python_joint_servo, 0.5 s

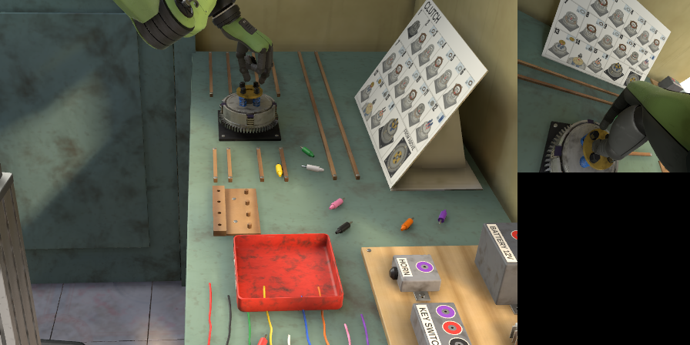R joints 6 37 81 -97 99, 386 -527 120, -3 -1 -100, -28 -96 2, 8, tips 15 30 125, 15 64 125, 6 44 74, -10 40 66. Torso joints 917. Base. Camera -1140 -619 814, 85 4 -53, 7 -100 3
arm.servo_j([0.098, 0.653, 1.417, -1.686, 1.726])
arm.gripper.move(0.008)
arm.move_thumb(0.015, 0.030, 0.125)
arm.move_index(0.015, 0.064, 0.125)
arm.move_middle(0.006, 0.044, 0.074)
arm.move_ring(-0.010, 0.040, 0.066)
torso.move(0.917)
base.move(0.000, 0.000, 0.000)

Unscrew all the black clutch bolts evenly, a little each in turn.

arm.servo_j([0.279, 0.597, 1.152, -1.801, 2.087])
arm.move_ring(-0.010, 0.040, 0.065)
